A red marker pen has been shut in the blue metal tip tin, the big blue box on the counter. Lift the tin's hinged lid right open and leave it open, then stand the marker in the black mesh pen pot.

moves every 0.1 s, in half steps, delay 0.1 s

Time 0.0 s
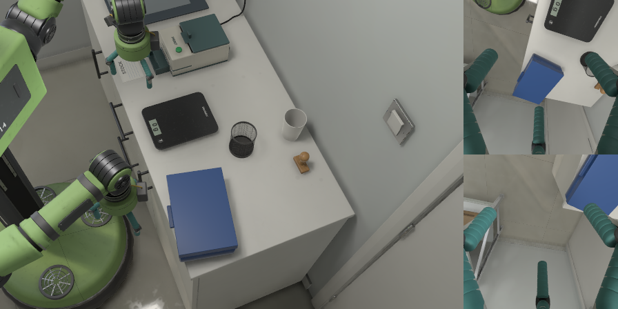C561 R456783363500600500537500593102e403733317 L456771456500600500537500593102e430705520

hold
R503510504501500496500
R506528509504498489500
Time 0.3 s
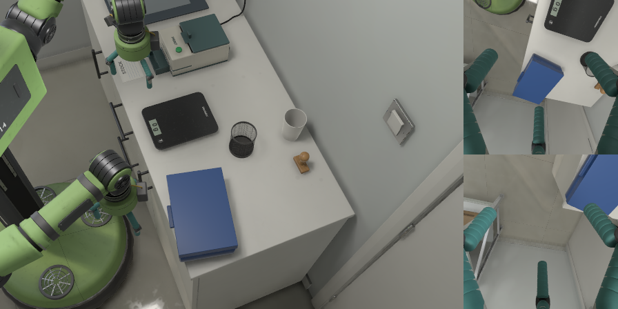C561 R456783363501600500537499593102e403733317 L456771456500600500537500593102e430705520

R511562518510496476500
R515596530518492460494
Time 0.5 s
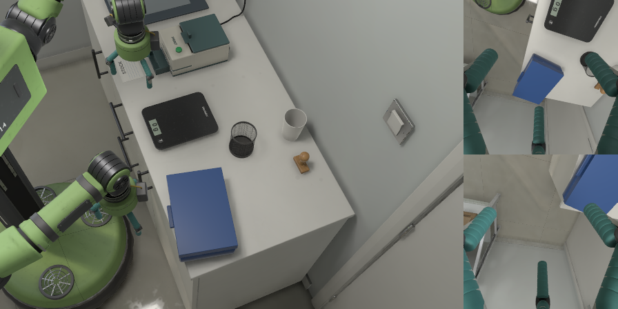C561 R457787364506600502536496593102e402736316 L456771456500600500537500593102e430705520

R516620536525490445500
R515628540527488434492
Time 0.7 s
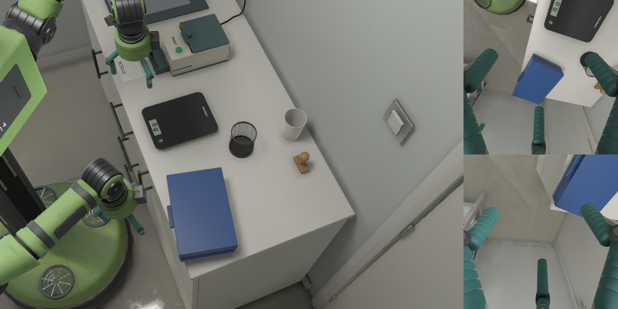C561 R458797367521597509532485594096e398743312 L456771456500600500537500593102e430705520

R513624540529488430500
R511618541527488431500
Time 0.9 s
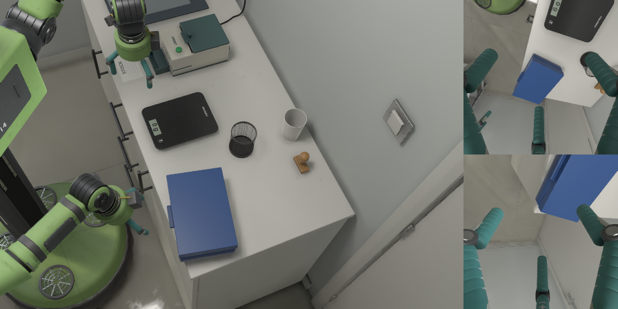C561 R460809371540590518524471593089e392752307 L456771456500600500537500593102e430705521

R511600539524490439494
R510578533518492452500
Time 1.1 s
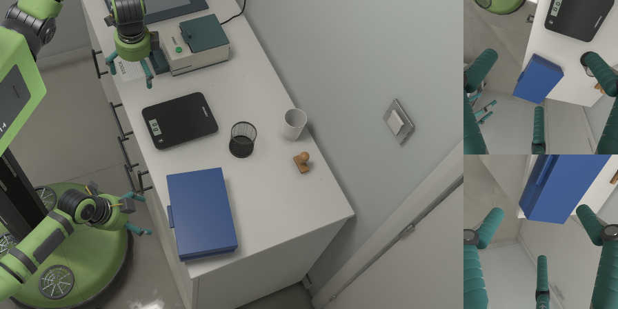C561 R461818374556579526514461591083e386762305 L455771456500600500537500593102e430705521

R512558524514494463500
R513550518511496470500
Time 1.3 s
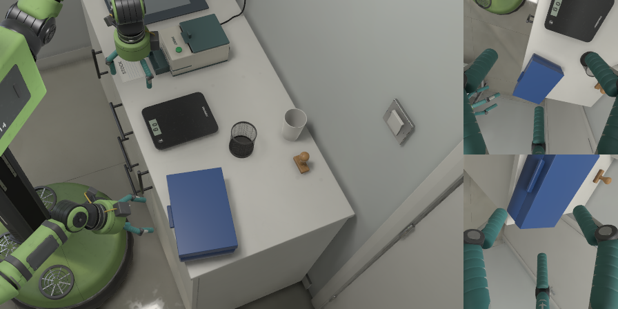C561 R462824377564571530507455589083e383769306 L455771456500600500537500593102e430705520

R513548518509496472500
R514548522509496472495e452602530
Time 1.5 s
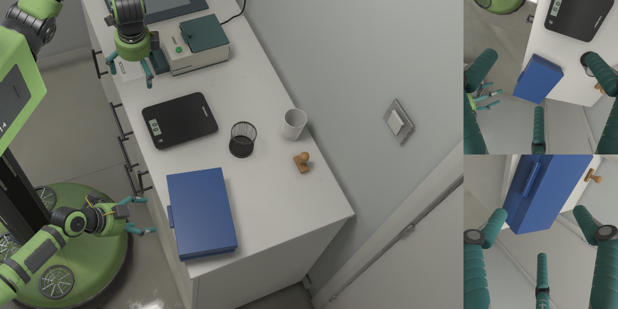C561 R463828378569564533502452588083e380775307 L456771456500600500537500593102e430705520

R520546523508496474500e439630549
R526548520507498479500e431642569
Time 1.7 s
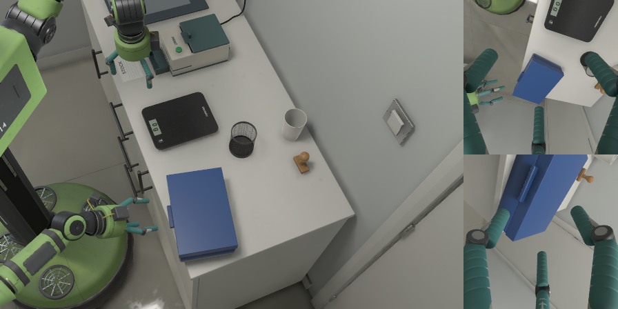C561 R464832380574557536497450586078e375786310 L456771456500600500537500593102e430705520

R530546519505500479500e440626579
R530546519505500481500e451604581
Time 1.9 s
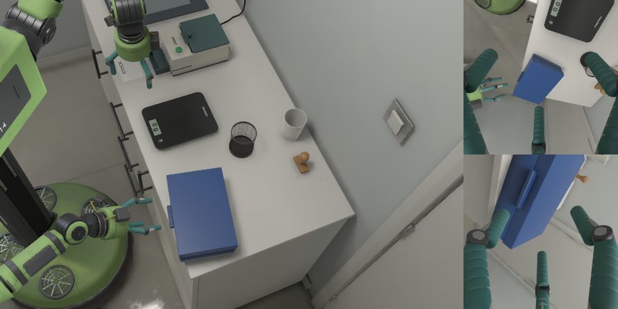C561 R467836382577552538493448585078e370797317 L455771456500600500537500593102e430705520

R532542519505500483500e472578574
R536538518e497554563
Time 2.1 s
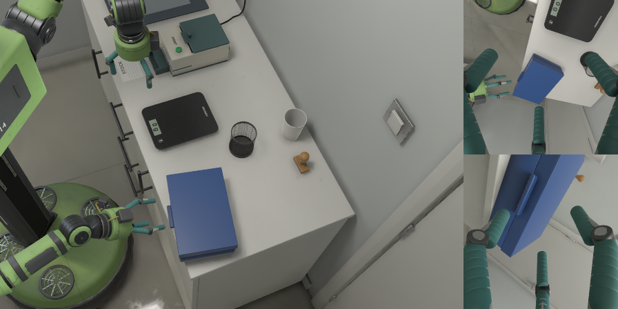C561 R470840384579547539490448585078e367805323 L455771456500600500537500593102e430705520

R531526515501502496500e509532543
R520514511e510516525
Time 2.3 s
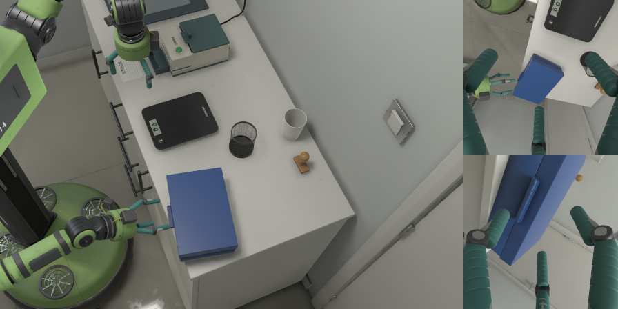C561 R473843385580545539489447584078e367808328 L455771456500600500537500593102e430705520

Re504506510
hold
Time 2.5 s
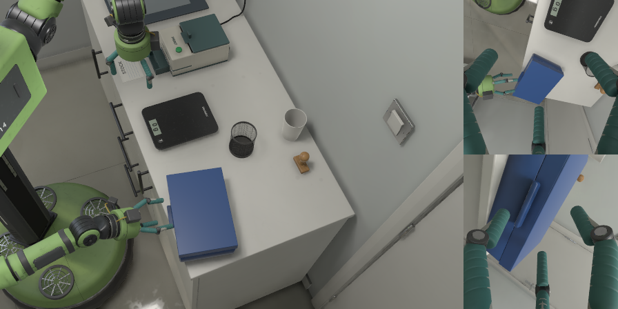C561 R474844386580546538490447584078e368809329 L456771456500600500537500593102e430705520

hold
R502500500
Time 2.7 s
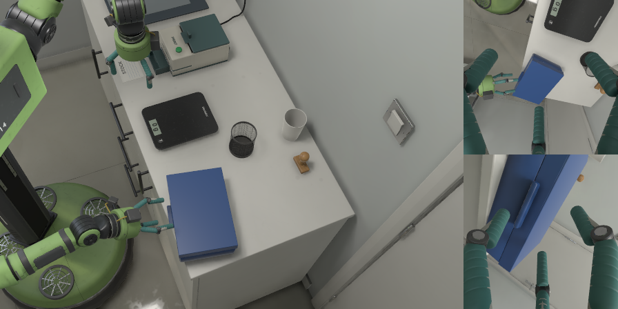C561 R474844386580546538490447584078e368809329 L455771456500600500537500593102e430705520

R515506506e510508512
R531514513e524510524
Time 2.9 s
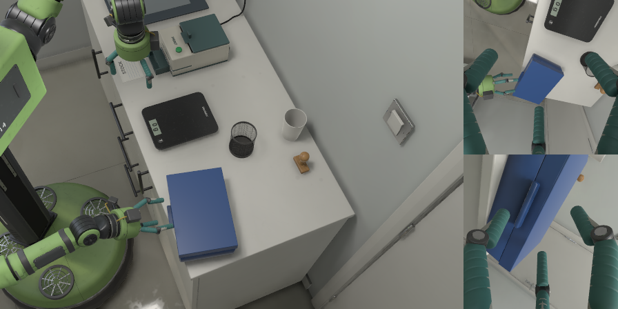C561 R474844386580546538490447584078e368809329 L455771456500600500537500593102e430705520

R544522521e538512532
R549522524e544506533
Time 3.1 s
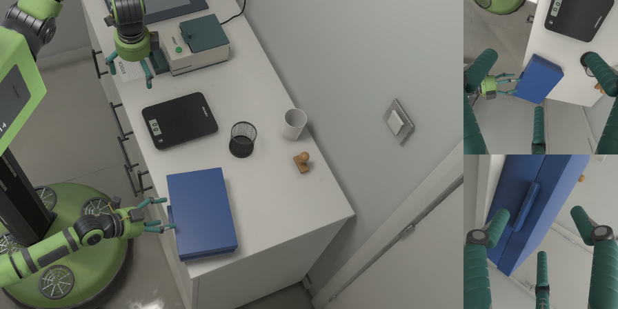C561 R478845388580546538490447584078e371810332 L455771456500600500537500593102e430705520

R540518520498500502500e541502526
R529506513499500504500e533496515
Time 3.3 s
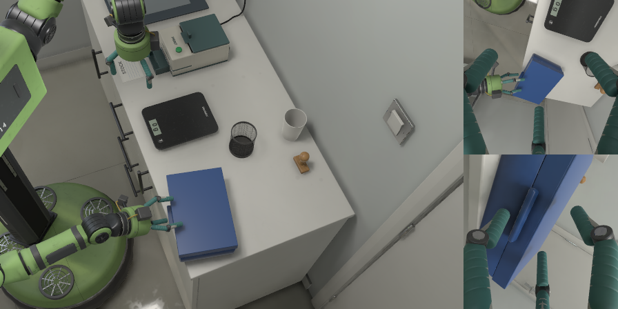C561 R482847390580546538490447584078e375811335 L456771456500600500537500593102e430705520

R515490506499500506500e525492502
R509476503499500508500
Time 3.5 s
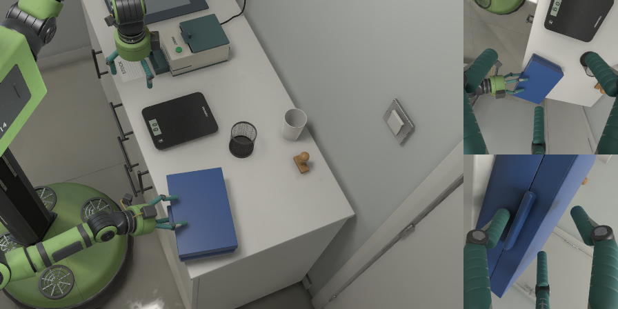C561 R484847391579548538491448585078e378810335 L456771456500600500537500593102e430705520

R506464501497500509500
R508456501498500511500
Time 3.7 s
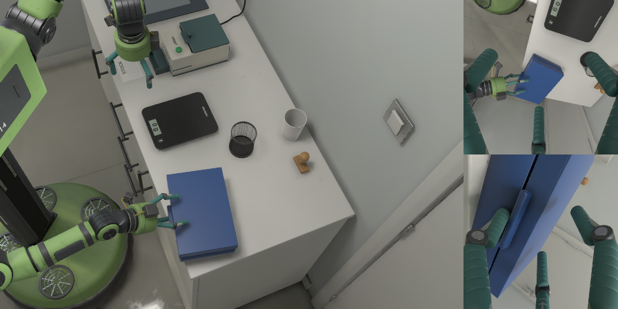C561 R484845391578550538492448585078e379809334 L455771456500600500537500593102e430705520

R513448502497500517500
R519440503496500523500
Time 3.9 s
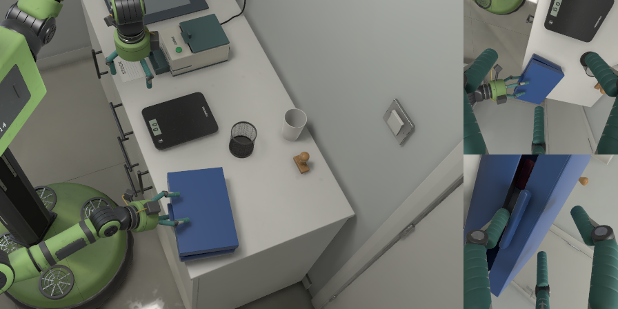C561 R485841391576554537495448585078e382807333 L455771456500600500537500593102e430705520

R529434505491502532500
R536434508488502539500
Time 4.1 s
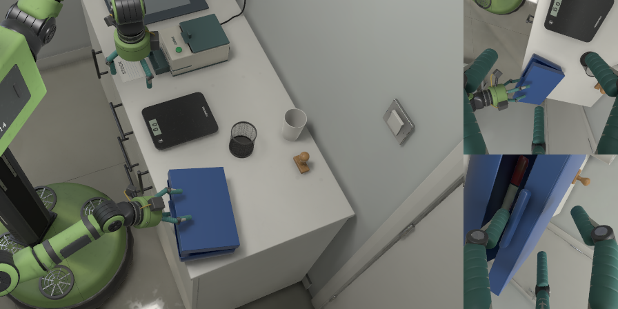C561 R487835391571561536499450586078e388803332 L455771456500600500537500593102e430705520

R544440511487504543500
R551450512485504543500
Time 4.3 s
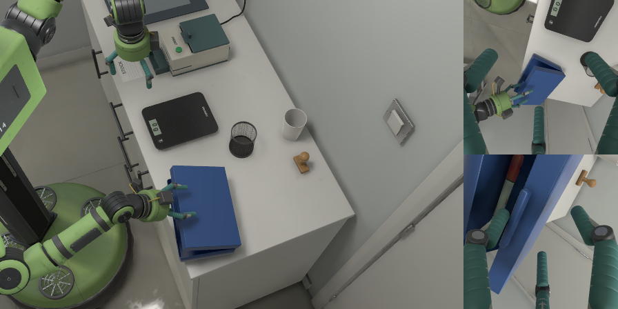C561 R490830392563571533507453588078e397797334 L455771456500600500537500593102e430705520

R555460515483504543500
R560466516483504541500
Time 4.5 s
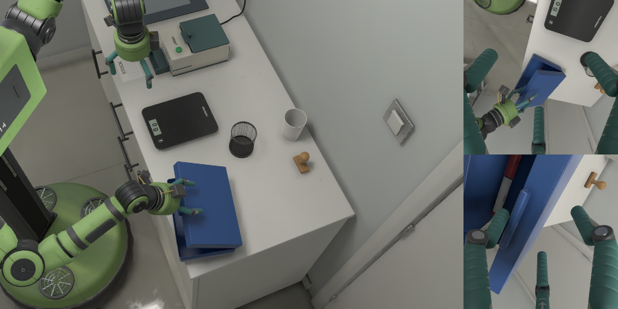C561 R495826393553580528514459590078e407790339 L455771456500600500537500593102e430705520

R568464517481508534500
R578460519481510521476
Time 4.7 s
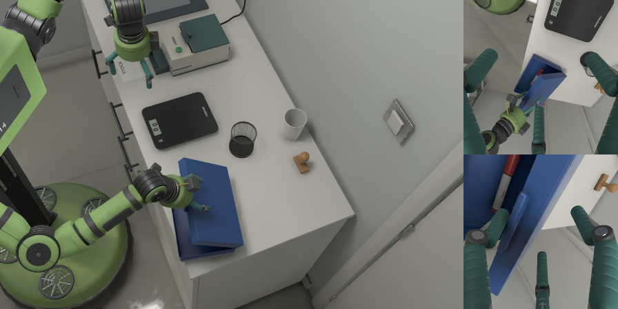C561 R500823394544587523520466592078e416782346 L455771456500600500537500593102e430705520

R589458519483510505500
R593462521486508492477
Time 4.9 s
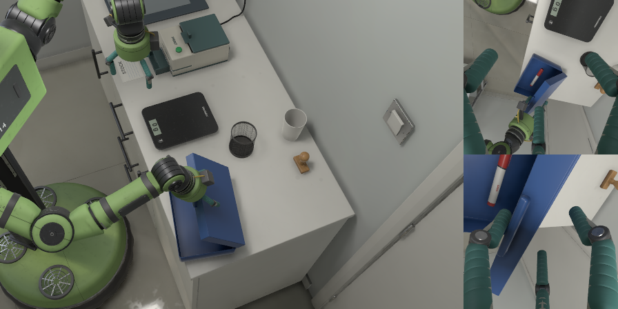C561 R508819396541590517523472593057e422774356 L455771456500600500537500593102e430705520

R590468517489508482500
R584472514492506475500
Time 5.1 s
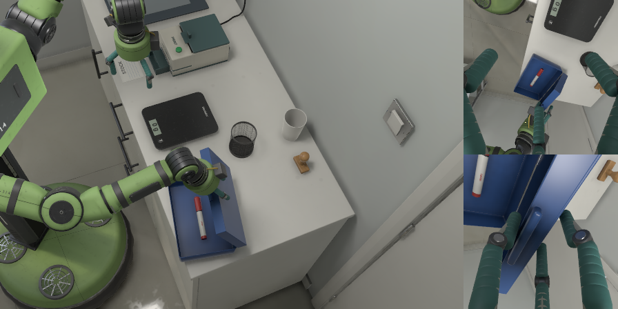C561 R516816398544589513524474593052e426768365 L456771456500600500537500593102e430705520

R573478510495506472500
R564482507499504472500
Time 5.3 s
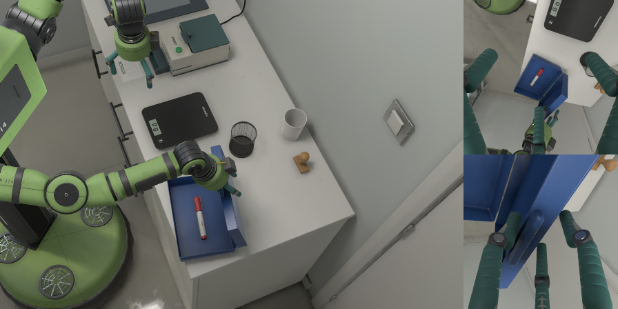C561 R523814399551585510524474594052e427765371 L456771456500600500537500593102e430705520

R554488507501504471500
R548492506503502471500
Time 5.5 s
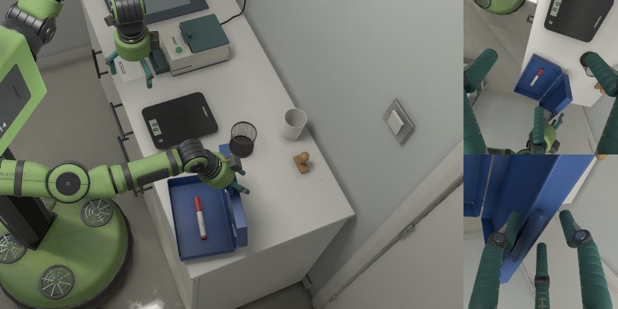C561 R527813400558581510523472593052e427763375 L456771456500600500537500593102e430705520

R538496506504502475500
R529498503503502479500
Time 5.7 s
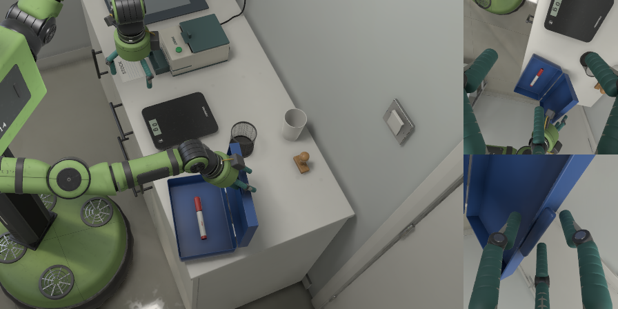C561 R531812401564576511521469593052e427764376 L456771456500600500537500593102e430705520

R517498503
R508498501501500494500
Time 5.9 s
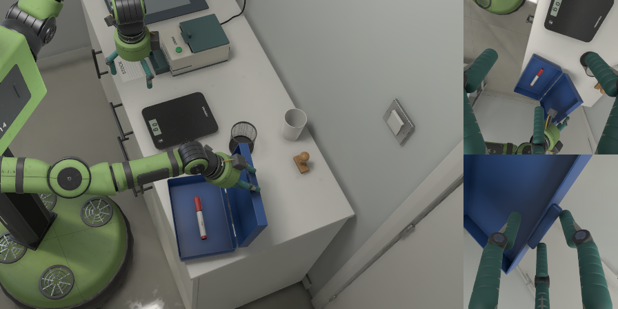C561 R533812401568572511520468593052e427764377 L456771456500600500537500593102e430705520

hold
hold
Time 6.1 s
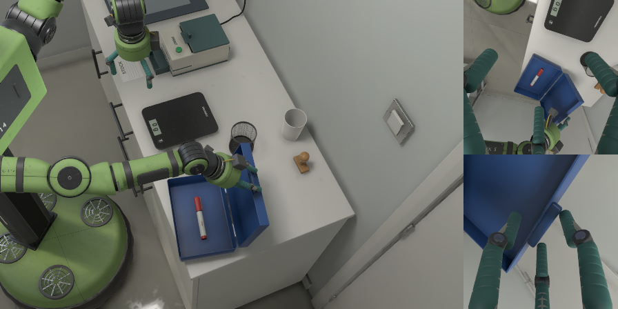C561 R533812401569572511519467593052e427764377 L456771456500600500537500593102e430705520

hold
R491494495 L508512511496492499500
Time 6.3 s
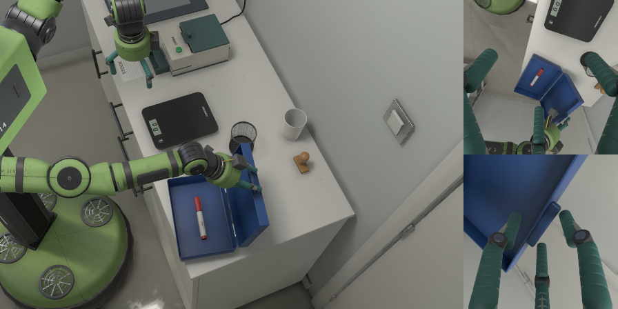C561 R533812401569572511519467593052e427764377 L456771456500600500537500593102e430705520

R480484491 L518526521492480499500
R463476472e488542403 L531544537484462499500
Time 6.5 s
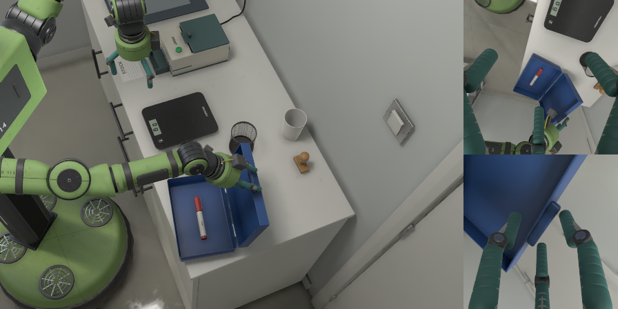C561 R532811400569572511519467592052e426766372 L457772457501600498532502595102e429708523

R448470456 L541558548478450500500
R437474426 L545568551474440500500
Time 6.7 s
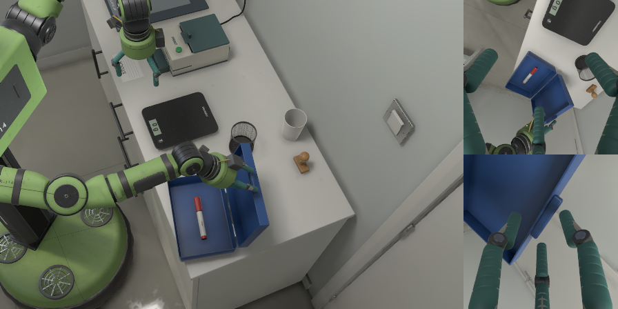C561 R528808397569572511519467593052e425770363 L460777461501600492519508598102e428715529

R429480407 L545572547472436503492
R433494394 L543568535472438505500
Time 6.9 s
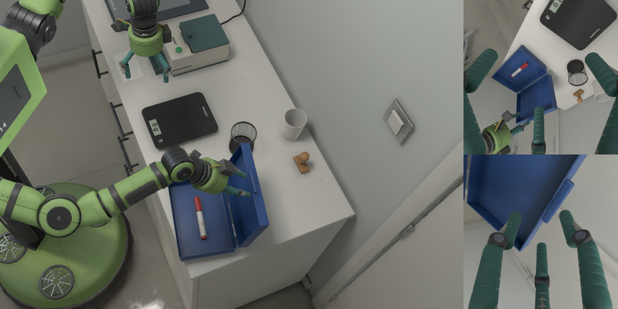C561 R522806390569572511519467593052e421773351 L464783466503599483500517599102e427728535

R439500393 L539566524473442507500
R445506390e441522406 L537566514473444511494e489702506
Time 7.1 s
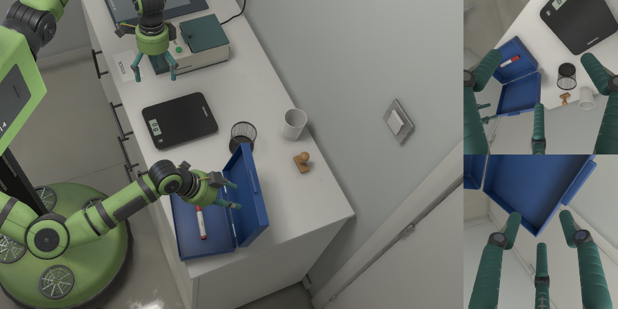C561 R516806381569572511519467592052e416775341 L468789468505597475482525595094e426746539

R446512385 L538572510472440513500e478666492
R445516381 L539576503470438517493
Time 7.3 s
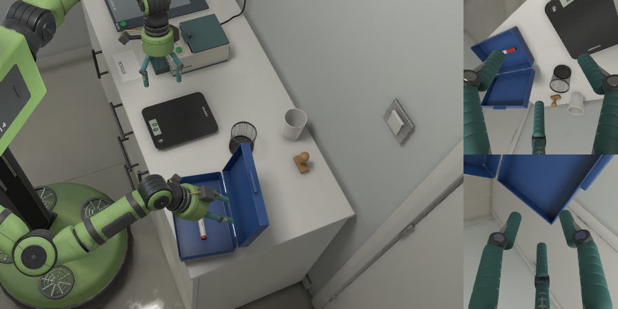C561 R512806371569572511519467592052e411777333 L471795469506594468465532588089e424762538

R445516381 L537576490469438520500
R455512400 L534574474467440522494
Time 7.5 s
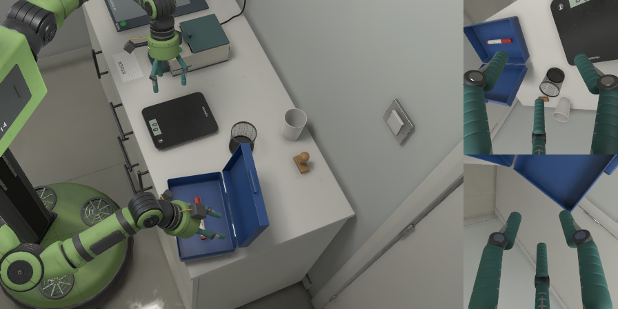C561 R507808360569572511519467593052e404779325 L474802469507591460447538576082e422771537

R467510426 L534574460466440524500
R483506458 L531572446466442526493
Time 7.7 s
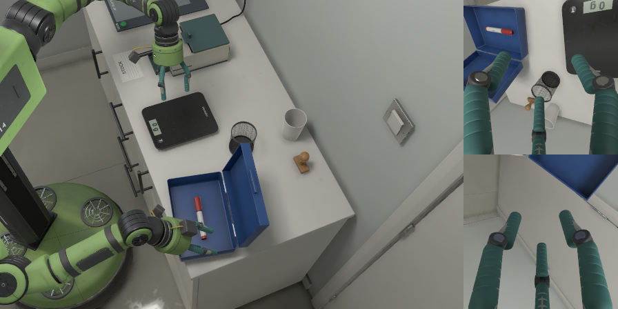C561 R503809353569572511519467592052e400779321 L477808466509587452432540561077e420777536

R495504481 L531570434464444528500
R499502494 L528568416468450528493e506576452
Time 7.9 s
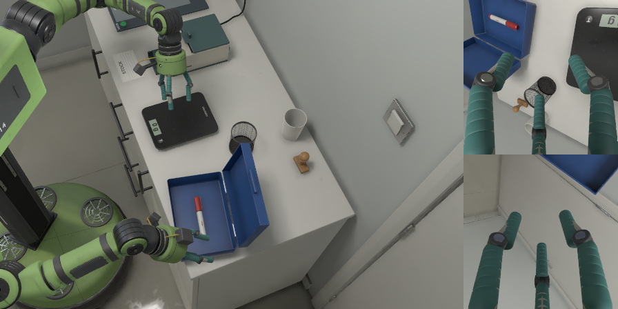C561 R502809350569572511519467593052e398779319 L480815460510583445419539543070e420783533

L527570398472458525500e516582436
L529568382481472517490e529582420
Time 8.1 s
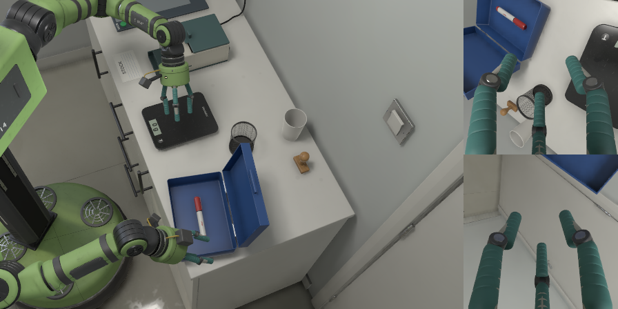C561 R502809350569572511519467593052e398779319 L482821452512578439411535528064e421790528

L531568373e539574408
L534566368496494503493e545566397
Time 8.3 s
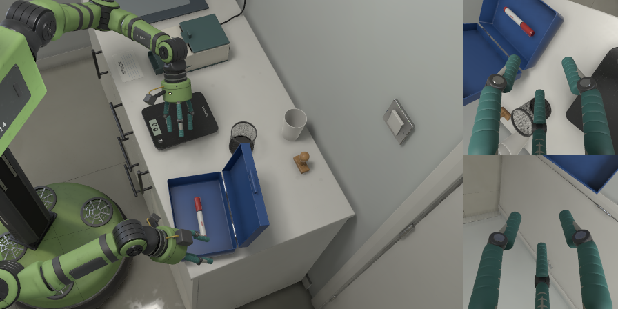C561 R502809350569572511519467593052e398779319 L485827441512576436408532521055e424797520

L538564368e548558390
L543562373500500498500e548546386
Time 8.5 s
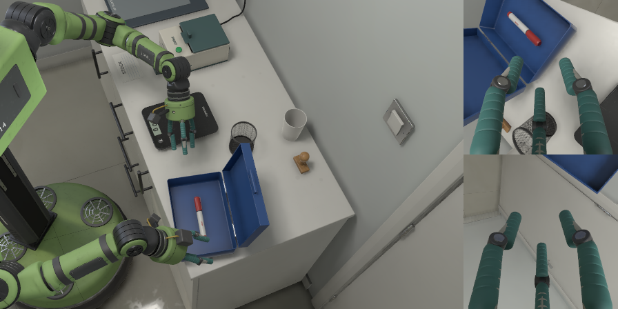C561 R502809350569572511519467593052e398778319 L488833430512576436407532520049e428802511

L551560382e546534387
L551552404
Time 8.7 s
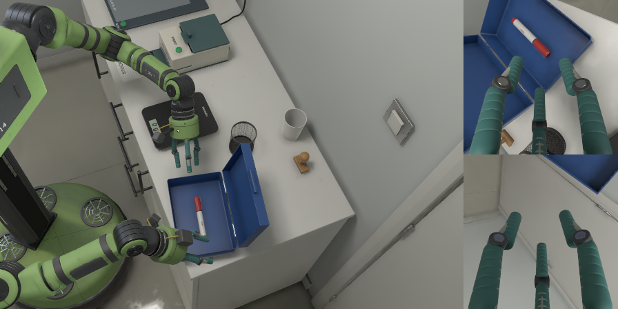C561 R502809350569572511519467593052e398779319 L492839419512576436407532520049e432806501

L545540431
L530526460
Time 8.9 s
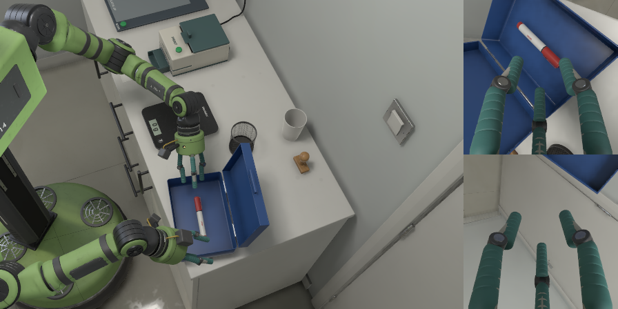C561 R502809350569572511519467592052e398779319 L496843412512576436407532520049e436807493

L517512483
hold
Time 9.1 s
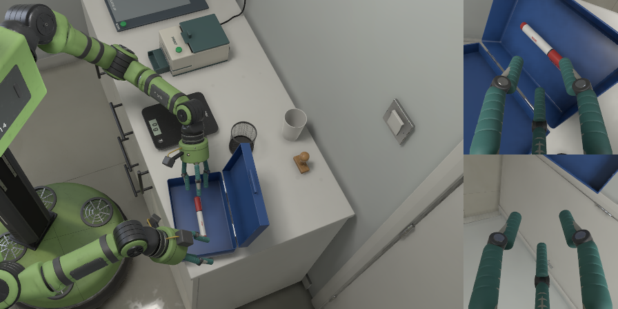C561 R502809350569572511519467592052e398779319 L498845409512576436408532520049e437807490

hold
hold
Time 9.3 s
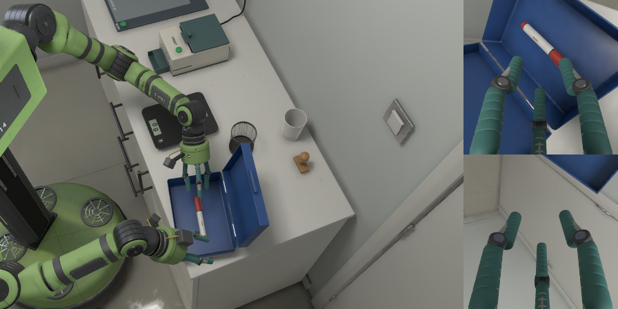C561 R502809350569572511519467593052e398779319 L498845409513576436408533520049e437807490

hold
L501518496
L501536492
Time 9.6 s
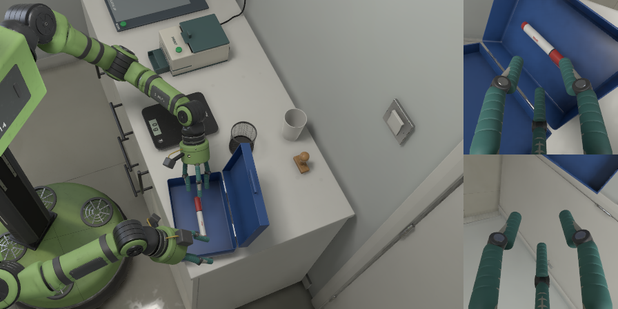C561 R502809350569572511519467592052e398779319 L498845409513576436408533520049e437807490

L500560486
L499570484
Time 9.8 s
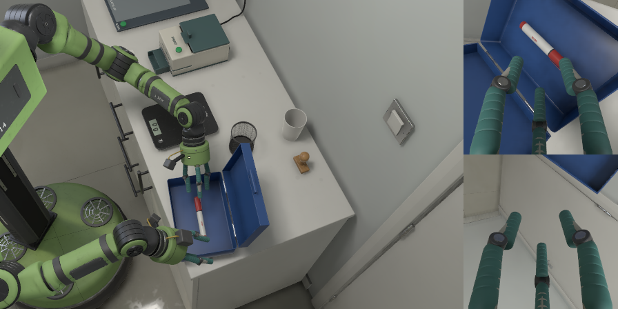C561 R502809350569572511519467593052e398779319 L499848408513576436408533520049e436808488

L500570486500498500500
L500560490500498500483
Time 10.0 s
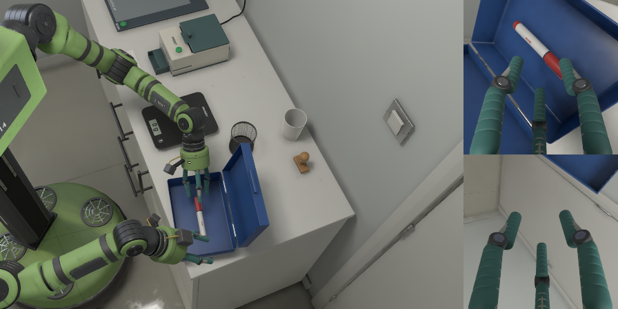C561 R502809350569572511519467593052e398779319 L498855407512576436408533520049e436809486

L501542496
L500528498
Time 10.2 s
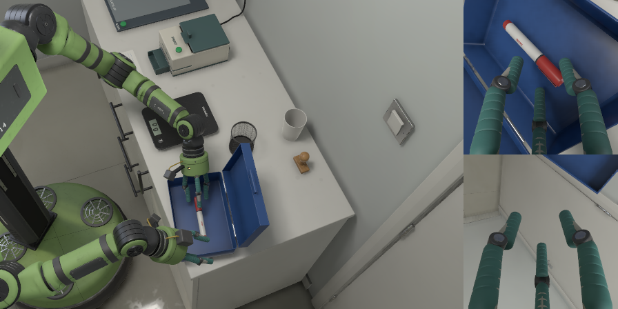C561 R502809350569572511519467592052e398779319 L499860406513576436408533520040e435809484

L500514500
hold
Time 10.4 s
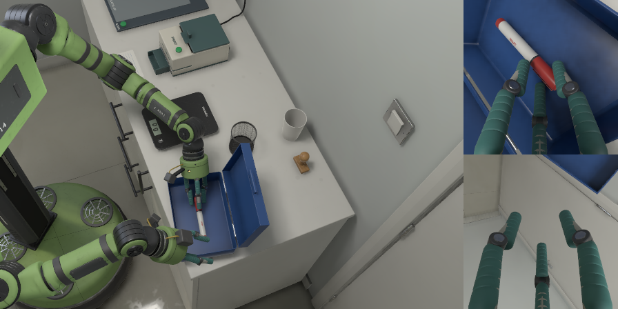C561 R502809350569572511519467593052e398779319 L499862406513575436408533520032e435810483

hold
L500500500500500500490
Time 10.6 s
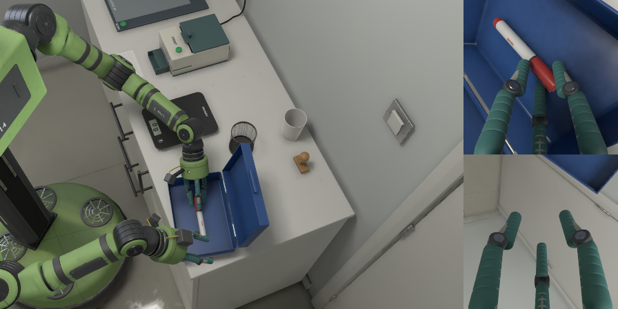C561 R502809350569572511519467593052e398779319 L499862406513575436408533520032e435810483

L500500500500500500490
L500500500500500500490
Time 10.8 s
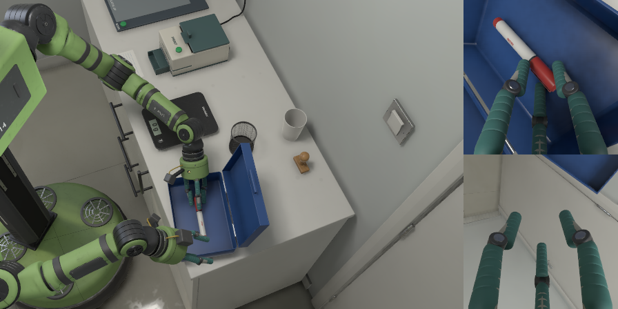C561 R502809350569572511519467592052e398779319 L499863406513576436408533520028e435810483

L500500500500500500490
L500500500500500500490
